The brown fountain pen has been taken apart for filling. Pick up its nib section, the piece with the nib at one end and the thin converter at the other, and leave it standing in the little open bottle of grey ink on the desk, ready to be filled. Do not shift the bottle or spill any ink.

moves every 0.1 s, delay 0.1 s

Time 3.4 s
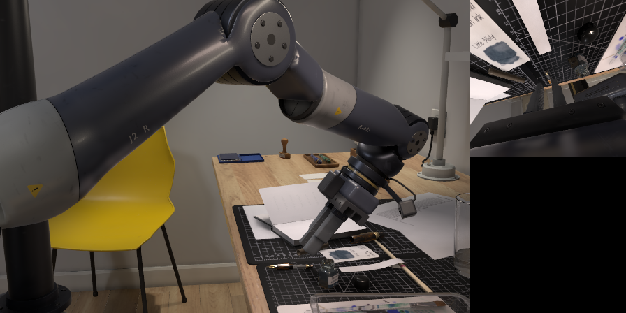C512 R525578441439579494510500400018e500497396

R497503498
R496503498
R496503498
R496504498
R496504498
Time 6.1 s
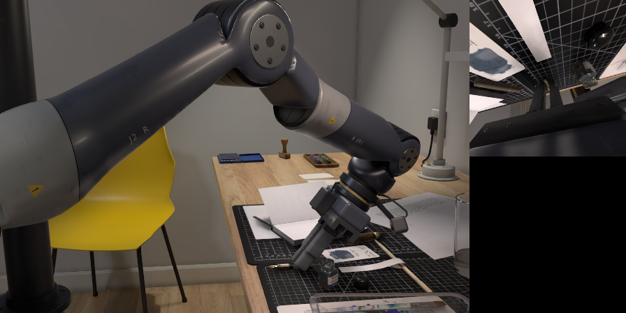C512 R522584440438579494509499400007e500498397

R500499500501500499497
R500500500
R499499499500500500500
R499493499500500500505
R499486499500501498500
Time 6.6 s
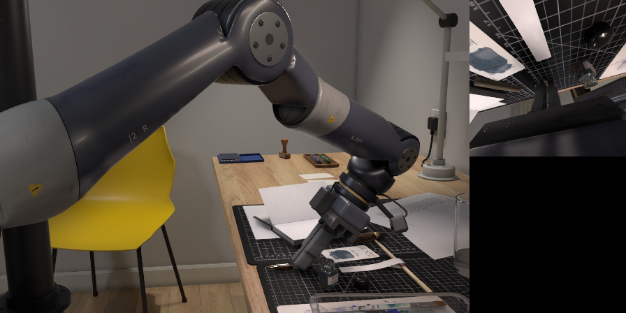C512 R522584440439579494509500400006e500497397

R499482499500503493500
R499482500501506488500
R499482500501507485500
R499482500501508483500
R500483500500508483500
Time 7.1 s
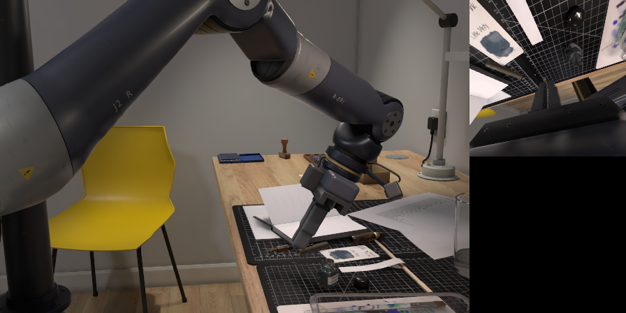C512 R522575440455589500500500400006e493483393

R501483499499508483500
R501485497499508483500
R502485495499508483500
R503486493498508482500
R504489493497508483500
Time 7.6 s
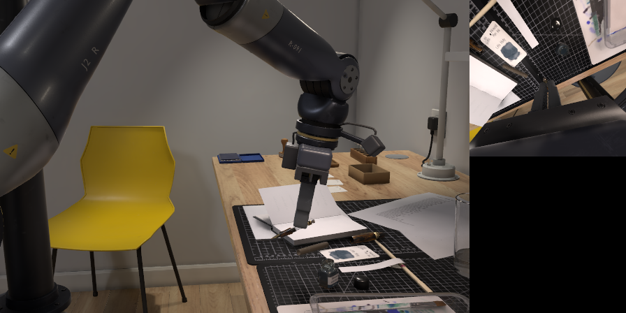C512 R523566439486599503484500401006e479466387

R505490492496509483500
R506491490496509483500
R506492489496508483500
R506493489495508483500
R506495490494508484500
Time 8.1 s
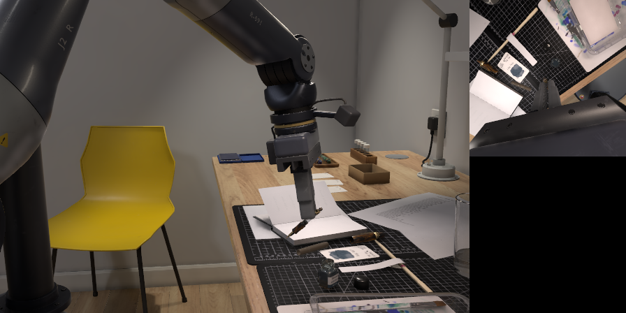C512 R526562434518598494468500405006e469458384

R506496490494508484500
R505497489493508484500
R505498490493508484500
R505499491493508484500
R505499492492509484500
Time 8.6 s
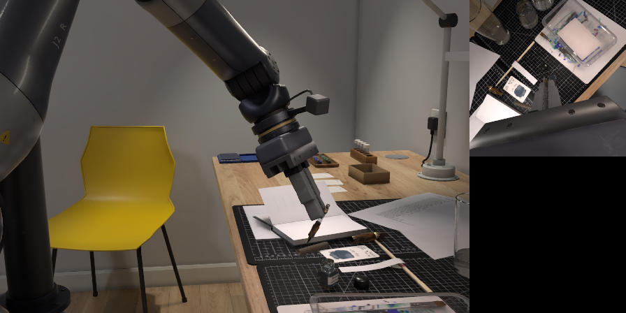C512 R529560429544587478454500411006e464458386

R504499493491509485500
R503500495491508486500
R502500496492508486500
R501499498493507488500
R500499499493505491500
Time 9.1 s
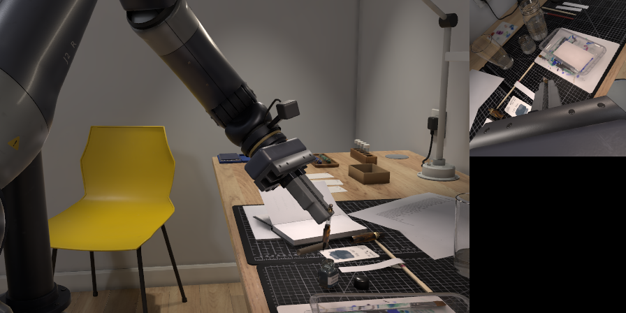C512 R531560427560567457441501419006e464464396

R500500499495504493500
R500500499497503496500
R500499499498501498500
hold
R500500499
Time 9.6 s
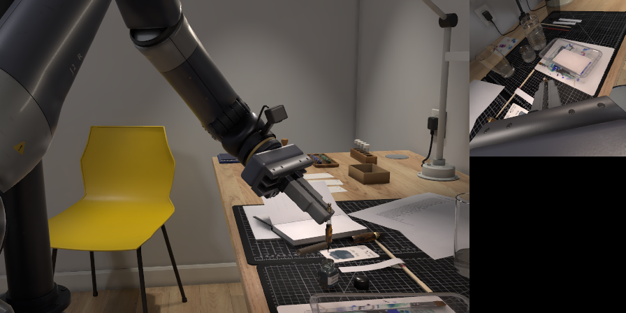C512 R531560427563558449437500423006e464469402

R500500499500501500500
hold
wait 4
R500500498
hold
hold
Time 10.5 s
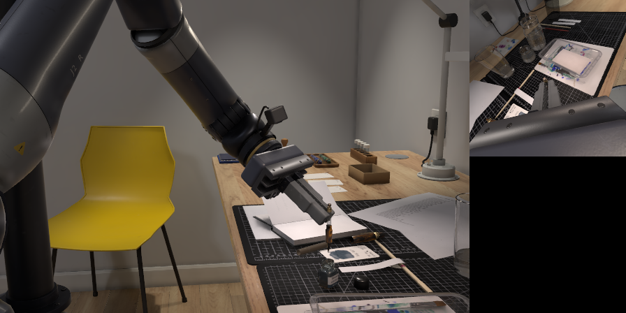C512 R531561426563558448436500423006e465469402

R500499499
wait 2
R500501499
R499503498
R499504498
R499505498
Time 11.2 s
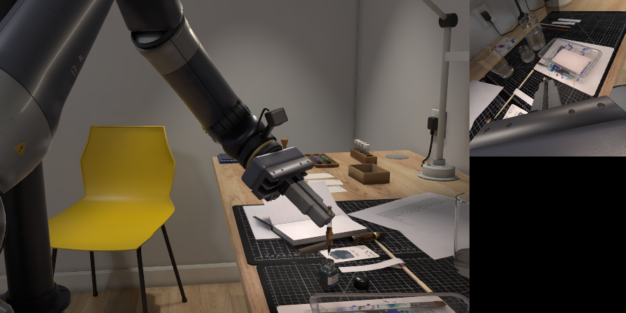C512 R531562426563558448436500423006e465469402

R499505499
R499505499
R500505499
R500505499
R500505499
